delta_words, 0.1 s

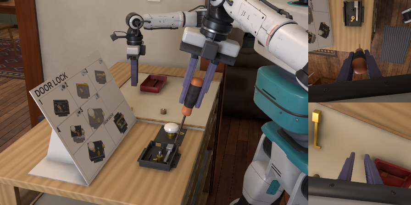R -72 532 1421, 0 100 0, 7 0 100, 27. L 97 344 799, -24 97 2, 96 24 -10, 29. Base. Camera 610, 1 40 91, 100 -2 0

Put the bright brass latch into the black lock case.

R left 12 near 12 ccw 18 L right 0 close 27 B500500500
